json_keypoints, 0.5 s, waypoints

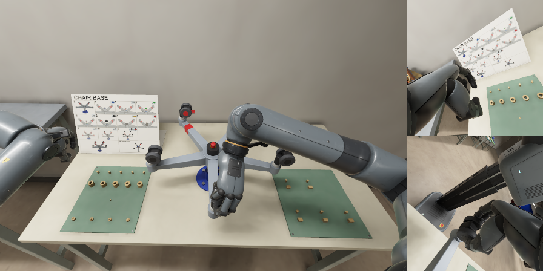R 367 -103 252, 7 34 -94, -98 18 -1, 45, tips 17 15 124, 26 77 125, 6 77 125, -14 43 56. L 603 348 261, 1 0 -100, -98 -17 -1, 10, tips 18 -28 108, 26 -65 109, 6 -43 75, -13 -41 67. Base. Head -10 43. Camera 132 -15 715, 72 -13 -68, -17 -98 0
{"right": {"points": [359.0, -143.8, 364.0, 399.3, -108.4, 251.8, 335.1, -96.9, 251.3], "thumb": [16.7, 15.3, 123.5], "index": [26.3, 77.1, 124.6], "middle": [5.6, 77.0, 124.7], "ring": [-13.5, 42.7, 56.4]}, "left": {"points": [601.7, 347.8, 381.3, 588.0, 345.0, 261.2, 617.8, 350.3, 261.5], "thumb": [17.6, -27.6, 107.6], "index": [25.6, -65.4, 108.7], "middle": [5.6, -43.3, 74.7], "ring": [-13.1, -40.6, 66.9]}, "base": [0.0, 0.0, 0.000], "head": [-0.175, 0.751]}

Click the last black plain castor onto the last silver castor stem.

{"right": {"points": [359.1, -143.8, 366.8, 408.4, -110.0, 254.8, 326.3, -95.2, 254.1], "thumb": [16.7, 5.6, 123.5], "index": [27.5, 87.8, 124.6], "middle": [5.6, 88.3, 124.8], "ring": [-13.6, 41.7, 60.9]}, "left": {"points": [601.3, 348.0, 380.8, 587.4, 345.2, 260.7, 617.5, 350.5, 261.0], "thumb": [17.7, -27.0, 107.6], "index": [25.8, -65.5, 108.7], "middle": [5.6, -43.3, 74.8], "ring": [-13.4, -40.8, 66.1]}}
